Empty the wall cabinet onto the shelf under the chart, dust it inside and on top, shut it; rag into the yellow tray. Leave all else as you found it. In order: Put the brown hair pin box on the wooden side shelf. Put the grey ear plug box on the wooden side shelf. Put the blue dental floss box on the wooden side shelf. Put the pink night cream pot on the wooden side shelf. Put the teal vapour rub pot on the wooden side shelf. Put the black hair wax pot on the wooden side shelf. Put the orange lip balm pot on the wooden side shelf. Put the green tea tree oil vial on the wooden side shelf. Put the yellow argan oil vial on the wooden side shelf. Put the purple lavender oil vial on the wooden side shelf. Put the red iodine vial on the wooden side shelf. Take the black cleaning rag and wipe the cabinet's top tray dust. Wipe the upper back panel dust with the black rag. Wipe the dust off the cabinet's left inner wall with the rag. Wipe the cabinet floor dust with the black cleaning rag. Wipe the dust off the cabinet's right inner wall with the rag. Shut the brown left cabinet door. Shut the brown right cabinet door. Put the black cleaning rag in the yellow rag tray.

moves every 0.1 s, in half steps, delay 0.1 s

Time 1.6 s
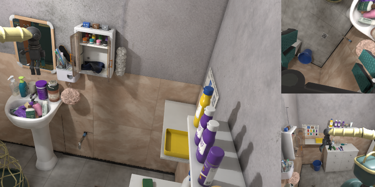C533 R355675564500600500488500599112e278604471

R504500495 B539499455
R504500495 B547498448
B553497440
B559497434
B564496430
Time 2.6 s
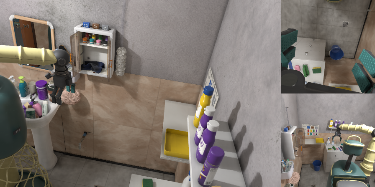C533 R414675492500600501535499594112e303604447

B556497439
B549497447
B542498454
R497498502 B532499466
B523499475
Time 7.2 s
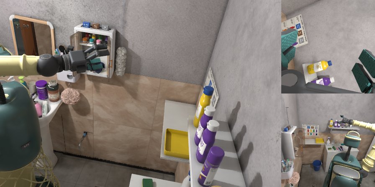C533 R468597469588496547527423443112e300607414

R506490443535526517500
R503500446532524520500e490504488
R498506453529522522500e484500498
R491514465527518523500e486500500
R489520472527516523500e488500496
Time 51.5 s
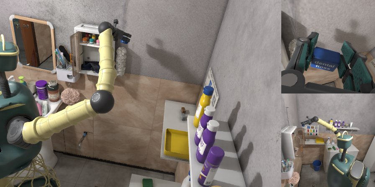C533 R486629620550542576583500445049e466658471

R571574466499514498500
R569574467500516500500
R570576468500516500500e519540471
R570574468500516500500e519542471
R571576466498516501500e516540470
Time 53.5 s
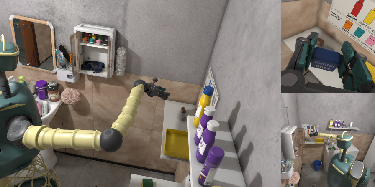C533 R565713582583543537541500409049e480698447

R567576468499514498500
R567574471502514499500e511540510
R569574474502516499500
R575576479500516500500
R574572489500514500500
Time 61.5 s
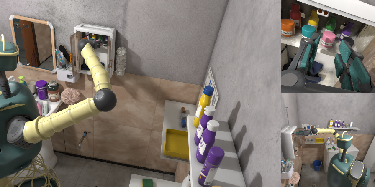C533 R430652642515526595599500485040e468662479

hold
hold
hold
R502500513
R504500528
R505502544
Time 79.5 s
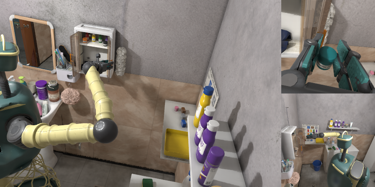C533 R461677606543526587590501455032e474681444

R594550498499520498500
R594552498500520500500
R592550497502520499500
R593550499502520499500
R593550499500520500500
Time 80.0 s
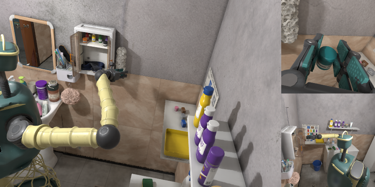C533 R488691605558526577580500440032e477690444

R594550498500520500500
R593552499500520500500
R593550499500520500500
R593550499500520500500e513534520
R593550499500520500500e513532523
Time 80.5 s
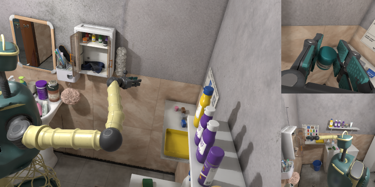C533 R514705604571526565568500426032e480697447

R594550498500520500500
R594550498501520497500
R590550498501520497500
R591550500500520500500
R593548499500520500500
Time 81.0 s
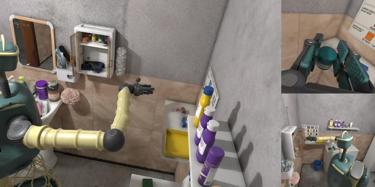C533 R540720603582526551553500415032e484705454

R593550499500520500500
R592550497500520500500
R590550498502518499500
R589552501502518499500e509534549
R589558504500520500500e508538559
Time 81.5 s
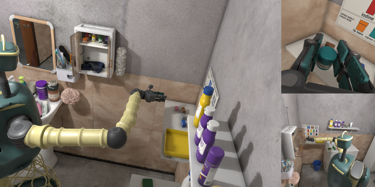C533 R566734602590526535536500407032e486711465

R585562506500520500500
R581562507499520498500
R578562509499520498500
R571562510500518500500
R553560508502514499500
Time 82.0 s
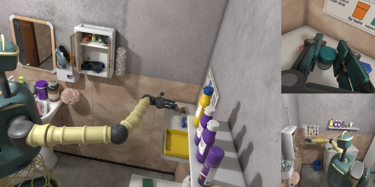C533 R590751602595526518518499402032e488721483

R533556507502508499500
R515542505500504500500
R504530502
R497520502
R497514502
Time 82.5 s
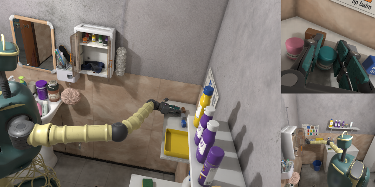C533 R599765603596526510511500401032e487729494

hold
R498500501500500500515
R498500501500500500513
R498500501
hold
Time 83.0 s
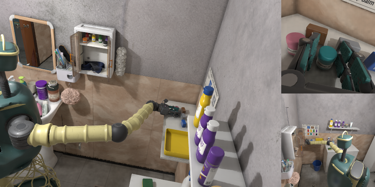C533 R599767604596526511511500401046e487730494

hold
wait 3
R498496501
hold
hold
hold
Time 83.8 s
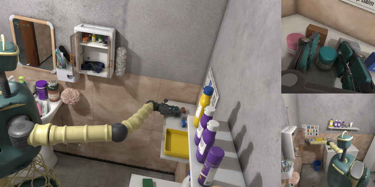C533 R599767604596526511511500401045e487729494

R486496500
R469490496
R448480494
R431470490500498500503
R425450492500494500500
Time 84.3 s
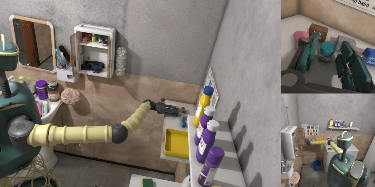C533 R591764603596526511511500401045e487728490

R425432492500492500497
R425424492500490500500e500464445
R423422493500490500495e498468446
R420424495500490500500
R417430497500488500500
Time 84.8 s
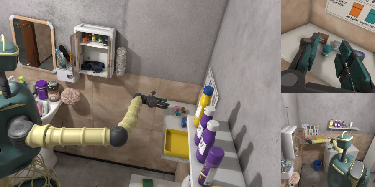C533 R570745601595526519520500402041e487718475

R410436502500488500500
R407444501500488500500
R404444503500488500500
R407446501498490501500
R406446502498490501500
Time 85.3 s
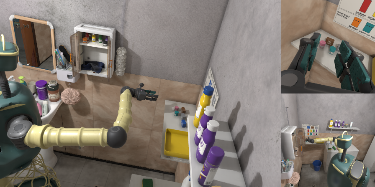C533 R545729601592525530531500405041e486709465

R407446504500488500500
R404446503500488500500
R406444502500488500500e493476490
R404444503500488500500
R404446503500488500500
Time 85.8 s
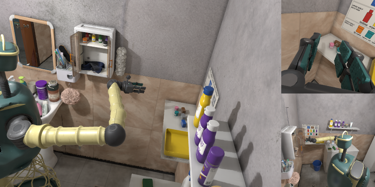C533 R519714602588525540542500409041e484702460

R404448503498490501500
R404446503498490501500
R404444503500488500500
R406444502500488500500
R406446502500488500500
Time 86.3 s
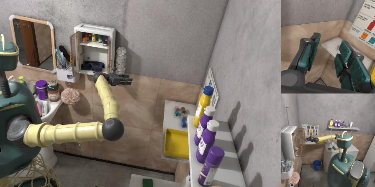C533 R493700602583525549551500414041e481692460

R404446503500488500500e488466515
R404446503498488501500e489468517
R405448505499488503500e486460519
R404444503501488502500e483454518
R401444503500488500500e481454522
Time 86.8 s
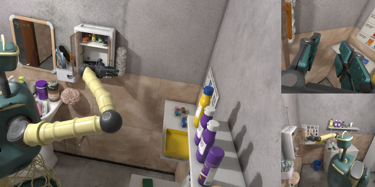C533 R467685603577526558560500420041e478682463

R404446503500488500500e480454525
R404446503500488500500e479452526
R404446503500488500500e477452527
R404446503500488500500e475452528
R406448502500488500500e473452528
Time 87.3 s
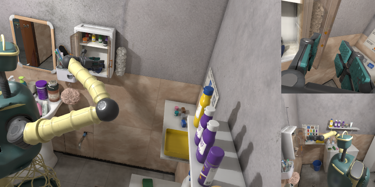C533 R440670604570526567569500428041e472669470

R407448504500488500500e470450527
R410446509500488500500e470454534
R417448519498488501500
R446458538498490501500
R479468555500494500500
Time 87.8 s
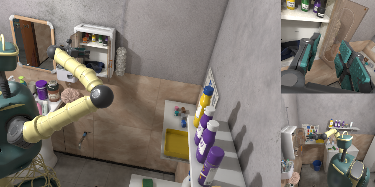C533 R416656607562526574576500435041e465656478

R514480572502496499500
R537492586
R552498590e510522551
R558500591e511526550
R558500584
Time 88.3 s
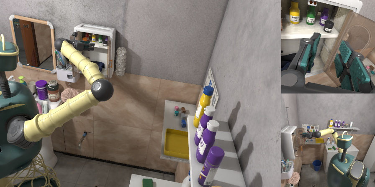C533 R424652629561526575578500437041e463655492

R554500572
R537500550
R524500530
R512500511
R504500502
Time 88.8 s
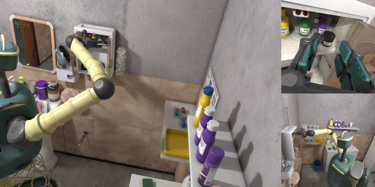C533 R434652643561526575578500437041e464659501

hold
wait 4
R500502500
hold
hold
hold
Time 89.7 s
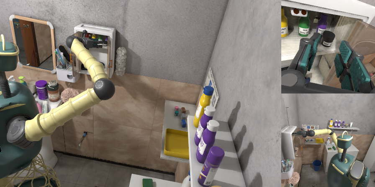C533 R435653643561526575578500437041e464659501

R507500510
R515502523
R527504537
R532504546500498500500
R534502545
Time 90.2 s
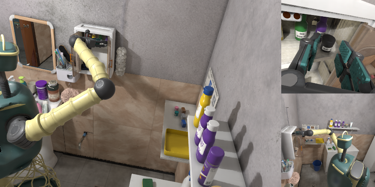C533 R439653649561526575578500437041e464661504

R531502540500500500500e502516525
R523502531
R518502524
R510498512
hold
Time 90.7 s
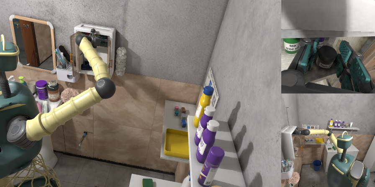C533 R446654658560526575578500438041e464664509

hold
R498500501500500500486
hold
R500500500
hold
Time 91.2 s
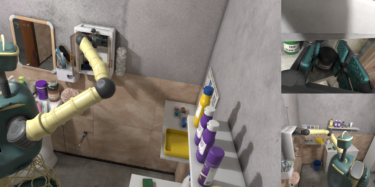C533 R446654658560526575578500438031e464664510

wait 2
R494494494
R488488486
R475488469
R461494451
R452500438
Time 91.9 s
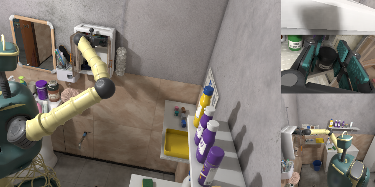C533 R443652653560526576578500438031e464662507

R446500433
R446500433e501488466
R449500438
R464500456
R478500474
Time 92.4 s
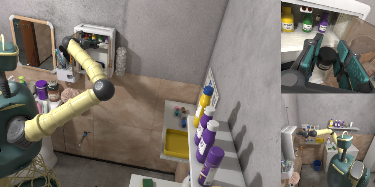C533 R429652636560526576578500438031e464658498

R488500489
hold
hold
hold
R493500490
R486500475
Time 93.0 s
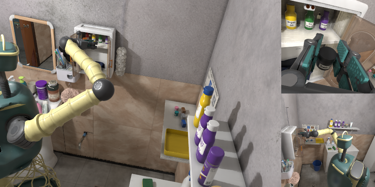C533 R427652633560526575578500438031e464657496

R477502450
R473508429500502500500
R486516421500504500500
R508526425500506500500
R541538439498510501500e523528444
